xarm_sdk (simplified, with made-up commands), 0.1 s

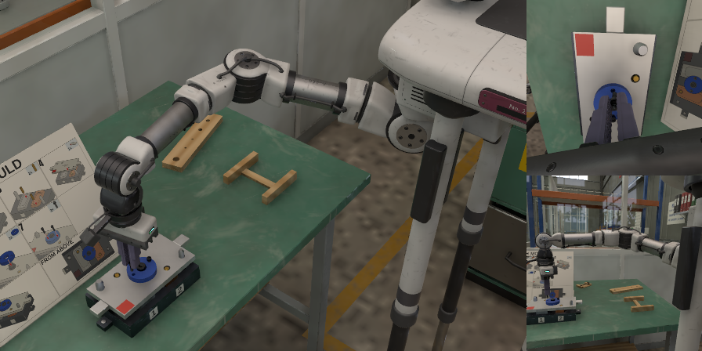R 541 536 916, 3 0 -100, 96 26 3, 9. Base. Camera -254 1119 1935, 48 -60 -64, -78 -62 0
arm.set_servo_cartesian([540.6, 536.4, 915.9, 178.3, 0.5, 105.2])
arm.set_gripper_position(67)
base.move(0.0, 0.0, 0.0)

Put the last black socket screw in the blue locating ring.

arm.set_servo_cartesian([540.2, 535.3, 913.9, 178.3, 0.5, 105.2])
arm.set_gripper_position(2)
base.move(-0.1, -0.1, 0.0)
